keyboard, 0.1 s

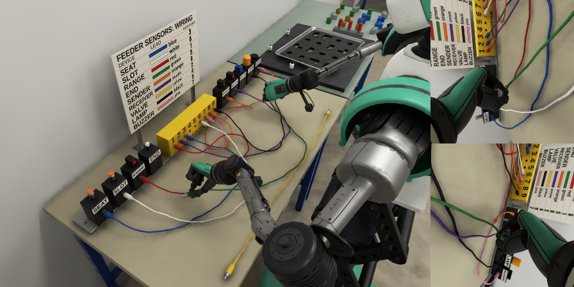R 221 761 1089, -11 67 74, -96 13 -26, 2, tips 15 35 124, 16 59 125, 7 45 62, -10 43 56, -22 41 51. L -73 765 595, -59 78 -22, 26 -8 -96, 2, tips 15 -36 124, 16 -60 125, 7 -45 63, -10 -43 56, -22 -42 51. Base. Camera 840, 0 69 73, 100 1 0

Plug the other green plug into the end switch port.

R> a20 r2 s14 q3 l1 x2 L> a8 r2 w9 e3 x2
